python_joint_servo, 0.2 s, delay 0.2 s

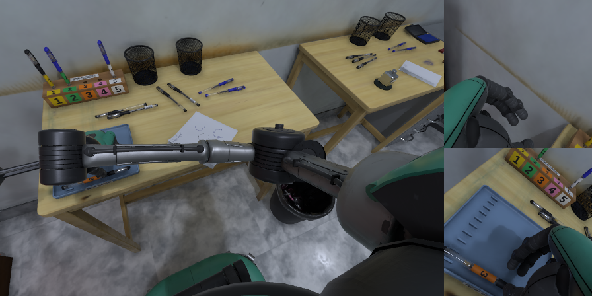R joints 59 7 -73 101 13 -96 75, 461 106 789, 0 2 -100, 100 0 0, 16, tips 15 31 125, 24 62 126, 6 62 125, -10 40 66, -21 39 60. L joints 24 12 8 119 2 -75 73, 607 310 926, 66 -39 -64, -50 -86 1, 24, tips 15 -27 125, 23 -66 125, 6 -66 126, -10 -40 66, -21 -39 59. Torso joints 193. Base. Head -24 46. Camera 152 -33 1227, 49 -28 -83, -40 -91 8
right.servo_j([1.027, 0.119, -1.273, 1.756, 0.227, -1.682, 1.310])
right.gripper.move(0.016)
right.move_thumb(0.015, 0.031, 0.125)
right.move_index(0.024, 0.062, 0.126)
right.move_middle(0.006, 0.062, 0.125)
right.move_ring(-0.010, 0.040, 0.066)
right.move_little(-0.021, 0.039, 0.060)
left.servo_j([0.425, 0.203, 0.146, 2.072, 0.039, -1.309, 1.269])
left.gripper.move(0.024)
left.move_thumb(0.015, -0.027, 0.125)
left.move_index(0.023, -0.066, 0.125)
left.move_middle(0.006, -0.066, 0.126)
left.move_ring(-0.010, -0.040, 0.066)
left.move_little(-0.021, -0.039, 0.059)
torso.move(0.193)
base.move(0.000, 0.000, 0.000)
head.move(-0.418, 0.805)

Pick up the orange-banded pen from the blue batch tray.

right.servo_j([1.017, 0.144, -1.281, 1.761, 0.231, -1.640, 1.286])
right.move_index(0.024, 0.062, 0.125)
right.move_ring(-0.010, 0.041, 0.066)
left.servo_j([0.425, 0.202, 0.145, 2.071, 0.038, -1.308, 1.269])
head.move(-0.417, 0.803)
